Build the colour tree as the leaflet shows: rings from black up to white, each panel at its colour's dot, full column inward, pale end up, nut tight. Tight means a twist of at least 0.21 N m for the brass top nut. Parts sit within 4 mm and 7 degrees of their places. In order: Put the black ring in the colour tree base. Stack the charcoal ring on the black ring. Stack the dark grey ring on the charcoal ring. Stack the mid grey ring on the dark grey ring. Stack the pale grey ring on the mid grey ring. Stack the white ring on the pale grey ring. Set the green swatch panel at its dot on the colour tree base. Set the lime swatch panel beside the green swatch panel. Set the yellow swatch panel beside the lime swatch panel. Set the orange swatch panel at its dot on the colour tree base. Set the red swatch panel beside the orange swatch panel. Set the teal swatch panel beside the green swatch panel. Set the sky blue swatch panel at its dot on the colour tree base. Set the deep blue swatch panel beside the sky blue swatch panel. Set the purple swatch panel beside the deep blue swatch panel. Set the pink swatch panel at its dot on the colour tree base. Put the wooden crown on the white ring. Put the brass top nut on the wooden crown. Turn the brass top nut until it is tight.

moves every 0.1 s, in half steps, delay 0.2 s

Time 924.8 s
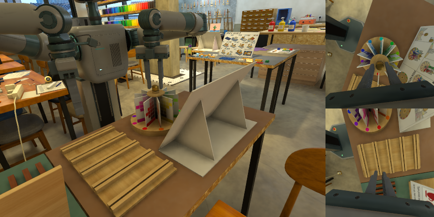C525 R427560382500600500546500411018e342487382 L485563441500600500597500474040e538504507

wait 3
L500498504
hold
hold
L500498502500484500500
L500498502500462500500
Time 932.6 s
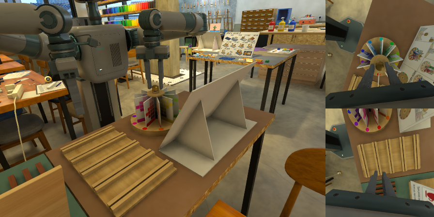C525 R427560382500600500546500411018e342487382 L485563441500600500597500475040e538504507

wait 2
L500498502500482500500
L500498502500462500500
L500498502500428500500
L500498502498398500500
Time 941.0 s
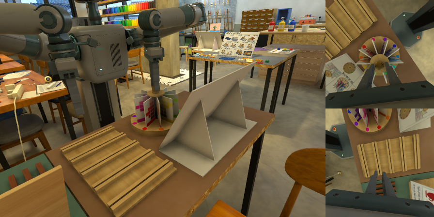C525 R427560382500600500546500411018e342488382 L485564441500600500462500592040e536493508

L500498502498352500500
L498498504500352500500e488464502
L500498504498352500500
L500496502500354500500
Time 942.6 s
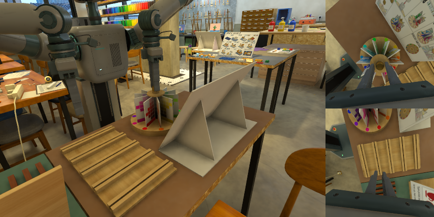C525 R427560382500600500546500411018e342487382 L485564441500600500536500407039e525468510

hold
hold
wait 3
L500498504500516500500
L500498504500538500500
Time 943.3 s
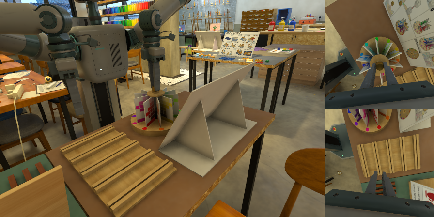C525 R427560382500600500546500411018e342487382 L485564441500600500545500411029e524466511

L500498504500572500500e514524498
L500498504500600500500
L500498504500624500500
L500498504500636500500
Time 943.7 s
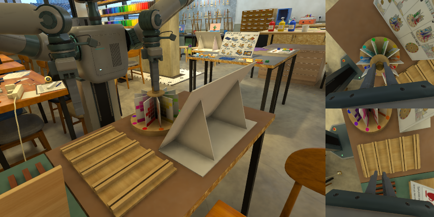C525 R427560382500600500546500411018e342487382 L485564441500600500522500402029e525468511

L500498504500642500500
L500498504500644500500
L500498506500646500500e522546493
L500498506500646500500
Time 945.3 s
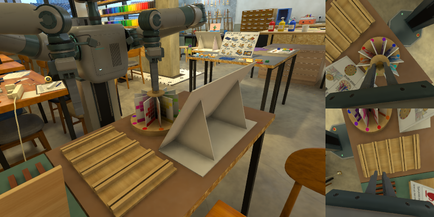C525 R427560382500600500546500411018e342487382 L485564441500600500488500599029e537494508

L502498504500646500500
L502498504500646500500
L502498504500646500500
L502498504500642500500e502526494
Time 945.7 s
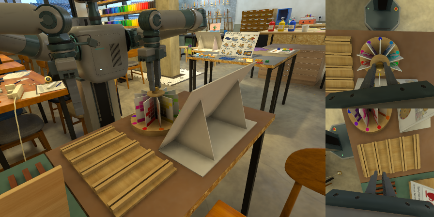C525 R427560382500600500546500411018e342487382 L485564441500600500565500576029e538499508

L502498504500630500500
L502498504500614500500
L500498504500586500500
L500498504500558500511
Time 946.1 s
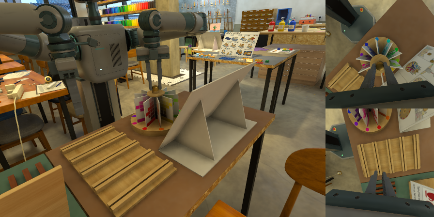C525 R427560382500600500546500411018e342487382 L485564441500600500600500508029e538503507

L500498504500532500500
hold
hold
hold
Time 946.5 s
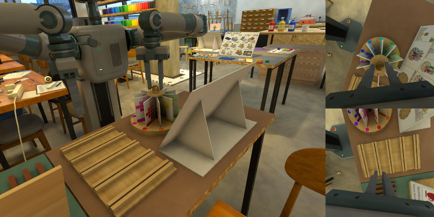C525 R427560382500600500546500411018e342487382 L485564441500600500597500475040e538505507

hold
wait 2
L500498502498486500500
L500498502498466500500
L500498504500434500500e500486504
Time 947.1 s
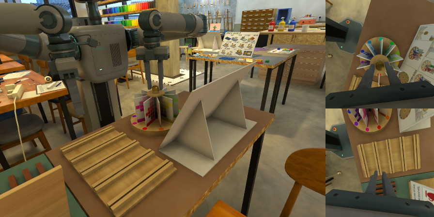C525 R427560382500600500546500411018e342487382 L485564441500600500596500474040e538505506

L500498504500408500500
L500498504500388500500
L500498502500376500500
L500498502500370500500
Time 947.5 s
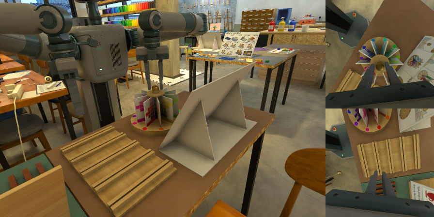C525 R427560382500600500546500411018e342487382 L485564441500600500600500504040e538503507

L500498502500370500500e496478502
L500498502500382500500
L500498504500398500500
L500498504498424500500
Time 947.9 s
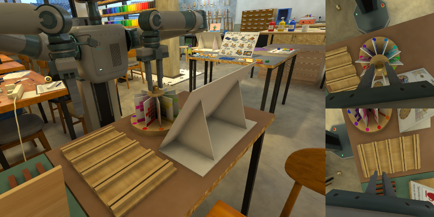C525 R427560382500600500546500411018e342487382 L485564441500600500573500568040e538500507

L500498502498448500460
L500498504500470500500
hold
hold
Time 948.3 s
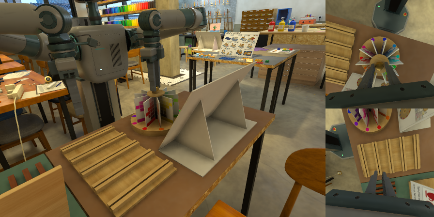C525 R427560382500600500546500411018e342487382 L485564441500600500532500595029e537498508

hold
hold
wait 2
L500498504500518500500
L500498504500534500500
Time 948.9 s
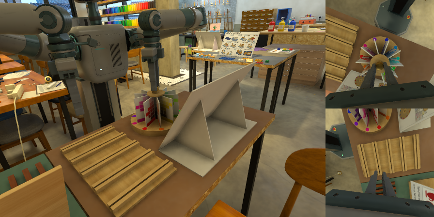C525 R427560382500600500546500411018e342487382 L485564441500600500526500597029e537497508

L500498504500550500500
L500498504500558500500
L500498504500558500500
L500498506500558500500
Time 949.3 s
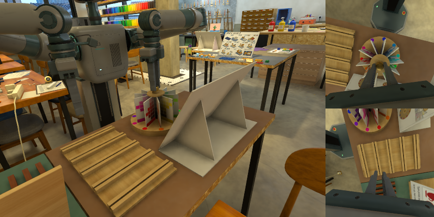C525 R427560382500600500546500411018e342487382 L485564441500600500543500590029e538498508

L500498506500556500500e500504498
L500498506500554500500
L500498506500554500500
L500498506500554500500
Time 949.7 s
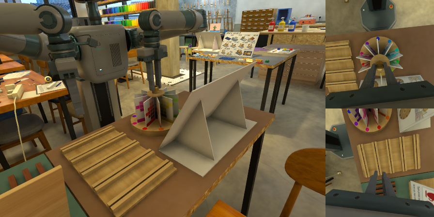C525 R427560382500600500546500411018e342487382 L485564441500600500569500572029e538500508

L500498506500554500500
L500498506500552500500
L500498506500538500500
hold
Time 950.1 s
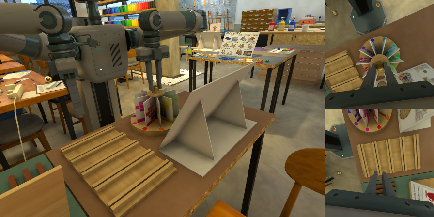C525 R427560382500600500546500411018e342487382 L485564441500600500587500549029e538501508

hold
hold
hold
L500498506500516500500
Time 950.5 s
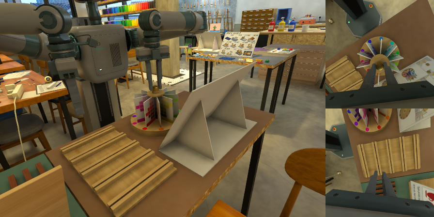C525 R427560382500600500546500411018e342487382 L485564441500600500593500537029e538502507

L500498506500530500500
L500498506500542500500
L502498504500546500500
L500498504502536500500
hold
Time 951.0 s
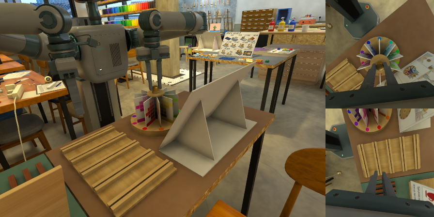C525 R427560382500600500546500411018e342487382 L485564441500600499596500526028e538503507

L502498504500512498500
hold
hold
hold
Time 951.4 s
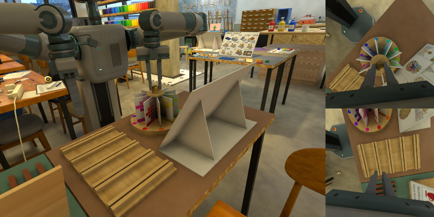C525 R427560382500600500546500411018e342487382 L485564441499600500599500513028e538503507

L500498504500502500515
hold
hold
L500498502
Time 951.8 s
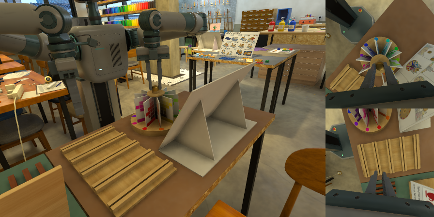C525 R427560382500600500546500411018e342487382 L485564441500600500599500512043e538503507

L500494502
L500486502
L502462506
L506430510
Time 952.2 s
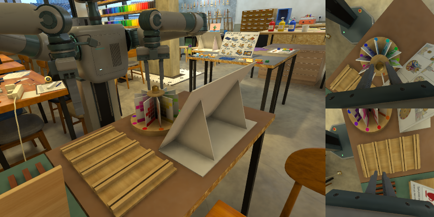C525 R427560382500600500546500411018e342487382 L485564441500600500599500511043e538503507

L519398527
L537376549e511430550
L558380574e526430581
L575404594e533428607
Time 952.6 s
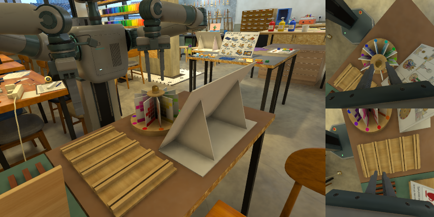C525 R427560382500600500546500411018e342487382 L487552443500600500599500511043e538498509

L579436598e537450613
L571466590502500500500e535474601
L554486571
L533496547
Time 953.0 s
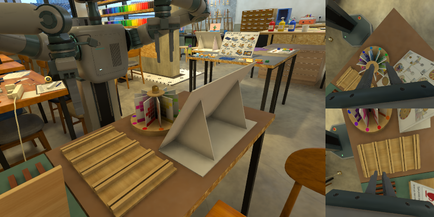C525 R427560382500600500546500411018e342487382 L499537457500600499599500511043e543487525

L519498525
hold
hold
hold
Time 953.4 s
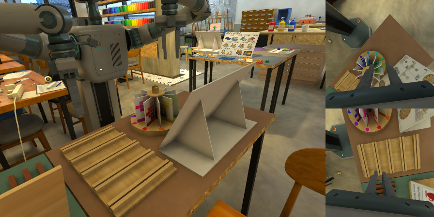C525 R427560382500600500546500411018e342487382 L505536464500600500599500511043e547486535

hold
hold
hold
hold
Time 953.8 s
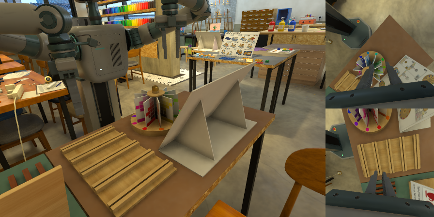C525 R427560382500600500546500411018e342487382 L505536464500600500599500511043e547486535

hold
hold
hold
hold
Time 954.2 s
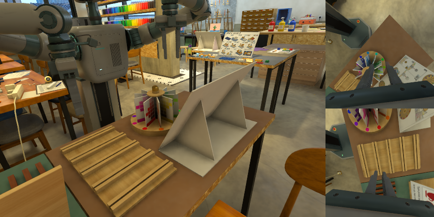C525 R427560382500600500546500411018e342487382 L505536464500600500599500511043e547486535

done
